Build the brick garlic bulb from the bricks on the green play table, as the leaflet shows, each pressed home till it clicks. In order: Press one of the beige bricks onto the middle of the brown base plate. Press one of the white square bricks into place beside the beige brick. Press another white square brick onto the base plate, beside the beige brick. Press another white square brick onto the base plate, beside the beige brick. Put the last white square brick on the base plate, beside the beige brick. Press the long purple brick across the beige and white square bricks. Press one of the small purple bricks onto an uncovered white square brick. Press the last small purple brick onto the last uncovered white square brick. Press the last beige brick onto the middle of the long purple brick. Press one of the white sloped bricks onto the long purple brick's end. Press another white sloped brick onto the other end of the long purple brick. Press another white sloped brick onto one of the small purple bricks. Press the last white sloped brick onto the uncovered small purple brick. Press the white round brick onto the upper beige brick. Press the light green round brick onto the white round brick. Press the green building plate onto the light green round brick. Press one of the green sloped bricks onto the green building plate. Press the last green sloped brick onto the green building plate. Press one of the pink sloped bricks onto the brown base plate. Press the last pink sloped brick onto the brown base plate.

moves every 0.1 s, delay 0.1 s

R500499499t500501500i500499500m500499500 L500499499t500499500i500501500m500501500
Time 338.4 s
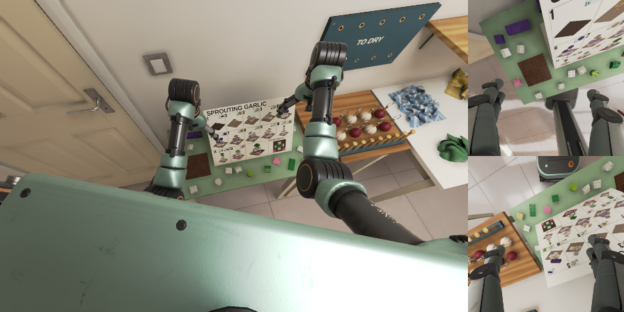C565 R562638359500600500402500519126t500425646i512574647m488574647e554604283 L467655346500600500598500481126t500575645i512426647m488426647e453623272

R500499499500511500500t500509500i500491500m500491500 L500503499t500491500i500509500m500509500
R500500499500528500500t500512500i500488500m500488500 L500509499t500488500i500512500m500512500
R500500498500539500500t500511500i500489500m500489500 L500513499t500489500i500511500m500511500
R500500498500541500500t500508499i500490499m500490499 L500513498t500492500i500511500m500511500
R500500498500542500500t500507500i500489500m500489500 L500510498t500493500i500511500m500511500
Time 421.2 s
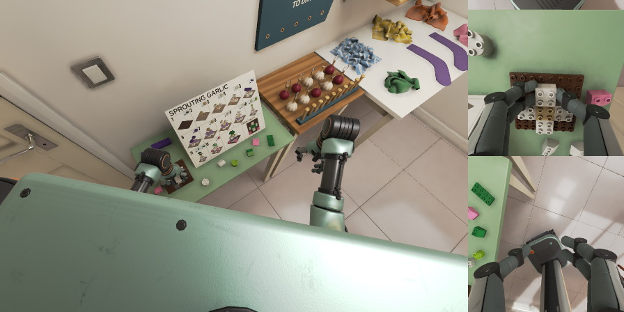C565 R573661320500600500582500443047t500467645i512532646m488531646e558625245 L438697314502600501415502448025t500521645i512479646m488479646e420623238

L499509500495500497500
L499512500
L499513500
L500514499499500499500
hold
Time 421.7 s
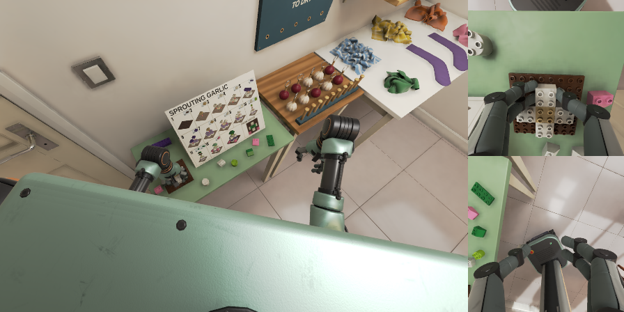C564 R572661320499600500582501443047t500467645i512532646m488531646e557625246 L437698315504600496415502448025t500521645i512479646m488479646e419623242

hold
L499513499
L500507498502500500500
L500502498505500501500
L500501498504500501500
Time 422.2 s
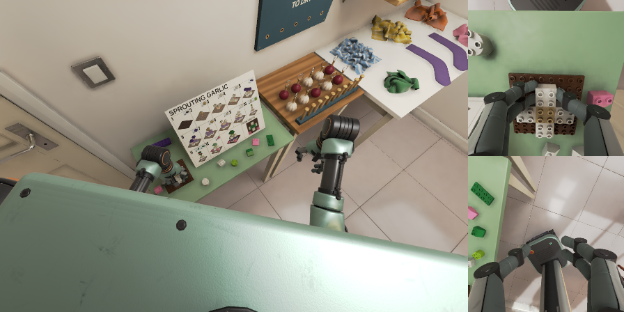C564 R572661320499600500582501443047t500467645i512532646m488531646e557625246 L438698315503600497414501448025t500521644i512479646m488480646e420623241

Lt500474489i500520493m500520493
hold
L500501499
hold
hold
Lt500486495i500510497m500511497
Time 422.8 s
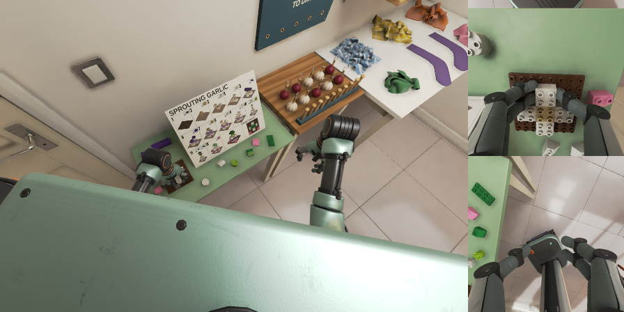C565 R573661320500600500582500443047t500467645i512532646m488531646e558625245 L438698314502600500414502448026t500522645i512479646m488479646e420623238

Lt500501500i500501500m500501500
Lt500502500i500499500m500499500
Lt500502500i500497500m500497500
Lt500503500i500496500m500496500
Lt500506500i500494500m500494500
Lt500507501
Lt500508501m500495500
Lt500504501i500498500m500496500
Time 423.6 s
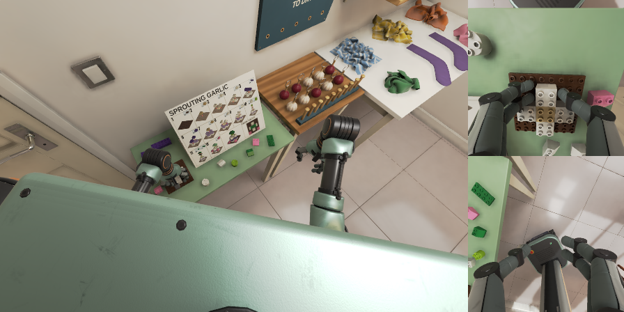C565 R573661320500600500582500443047t500467645i512532646m488531646e558625245 L438698314502600500414502448038t500529645i512473646m488474646e420623238

Lt500501501i500497501m500495501
L500494498t500499500
L501483498m500499501
L499470501500503500500t500499500i500499500m500501500
L495461507500510500500m500502500
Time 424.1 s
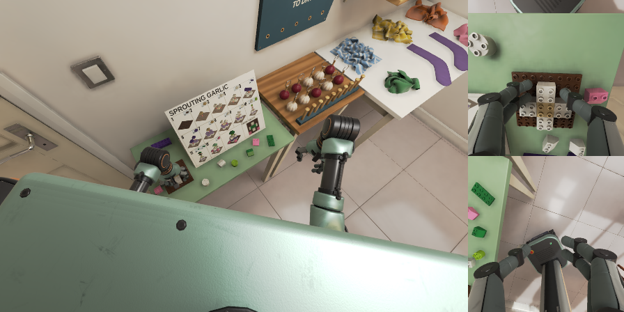C565 R573661320500600500582500443047t500467645i512532646m488531646e558625245 L438693314502600500414502449043t500531645i512470647m488469647e419622237

L488463518500520500500i500501500
L480473532500531501500
L475485539500538501500
L475496539500539500500
L477502538501539500500
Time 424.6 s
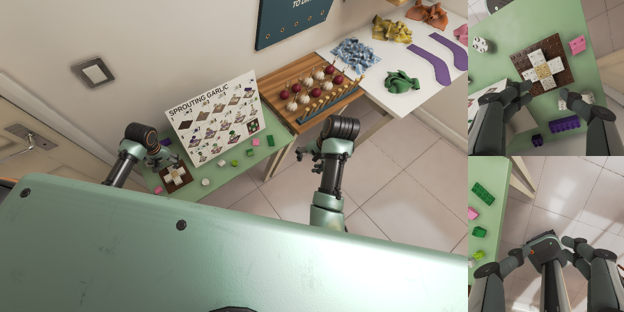C565 R573661320500600500582500443047t500467645i512532646m488531646e558625245 L429680328502600500400502496042t500530646i512471647m488471647e409619250

L478507537501540501500
L479509537501540501500
L480510538501539501500
L481511540501538501500
L483511538501534501500
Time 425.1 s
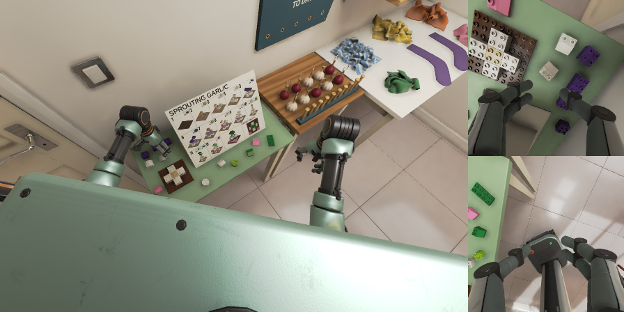C565 R573661319500600500582500443047t500467645i512532646m488531646e558625245 L417684349501600499423501563042t500530646i512471647m488471647e410617269

L486510534501528501500
L489511526501520501500
L493509516501513501500
hold
hold
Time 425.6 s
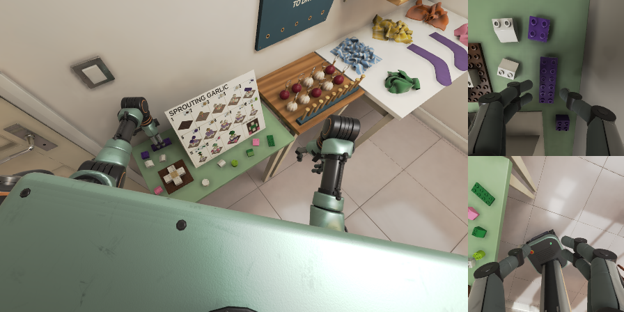C565 R573661319500600500582500443047t500467645i512532646m488531646e558625244 L411690363500600499453501588042t500530646i512471647m488471647e416613286

L501498499
L501499499500500500500
hold
hold
hold
L500498499
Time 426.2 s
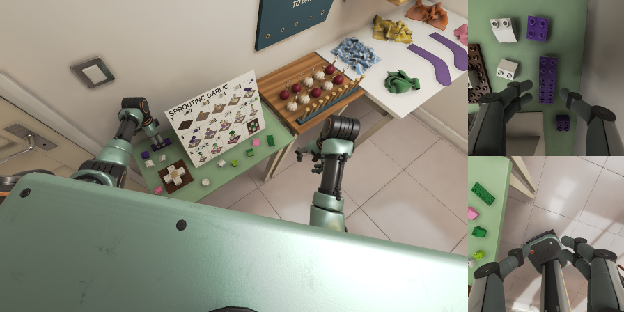C565 R573661319500600500582500443047t500467645i512532646m488531646e558625244 L411690363500600500453500588042t500530646i512471647m488471647e417613286

L501498499
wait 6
L497502499
L495505499500499500500
L496509499
L499512499
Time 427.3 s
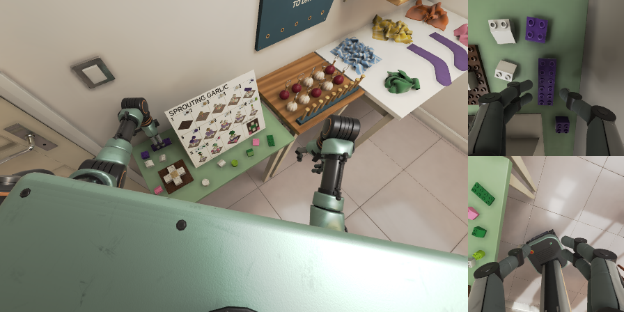C565 R573661319500600500582500443047t500467645i512532646m488531646e558625244 L410692363500600499453501588042t500530646i512471647m488471647e417613287

L501513498
L501511498
L500508499
L500505499
hold
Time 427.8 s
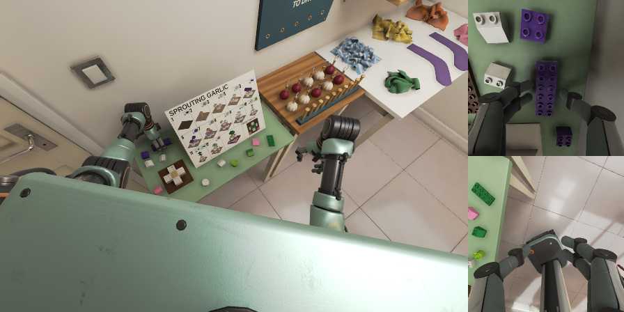C565 R573661319500600500582500443047t500467645i512532646m488531646e558625244 L410698363500600499452501588042t500530646i512471647m488471647e419612289

hold
hold
Lt500495500i500506500m500505500
hold
Lt500495500i500506500m500505500
Lt500495500i500506500m500506500
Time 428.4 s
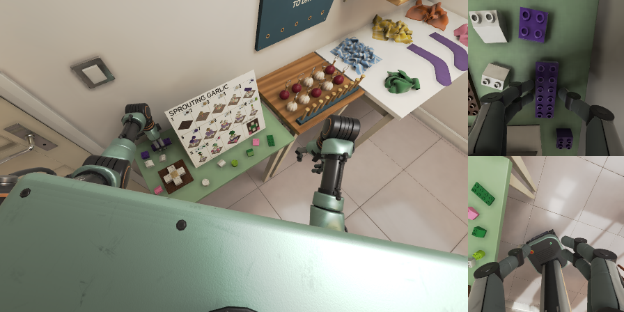C565 R573661319500600500582500443047t500467645i512532646m488531646e558625244 L410699363500600499452500588035t500527646i512475647m488474647e419612289

Lt500495500i500506500m500505500
Lt500499500i500501500m500505500
Lt500495498i500505498m500504498
Lt500484494i500512495m500511496
Lt500475489i500519492m500518493
